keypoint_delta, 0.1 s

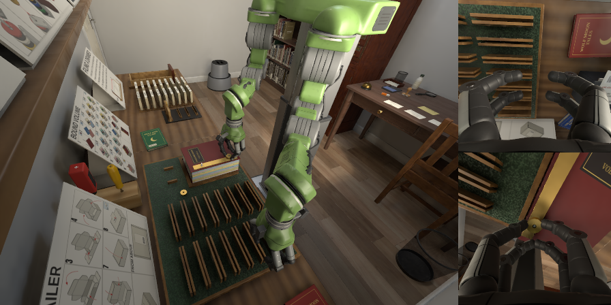R 39 581 654, 0 100 0, -78 0 63, 18, tips 18 -17 146, 18 17 146, -18 5 142, -18 -5 142. L 130 554 245, 1 100 -1, 41 -1 -91, 36, tips 18 27 131, 18 -26 131, -18 -26 130, -18 26 131. Base. Camera 695, 3 66 75, 100 -5 0

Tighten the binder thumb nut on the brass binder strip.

R500500499488499511512499492t500524488i499465480m500478487r500522487 L500500500498500504502500496t500500501i500499500m500501500r500500500 B500500500
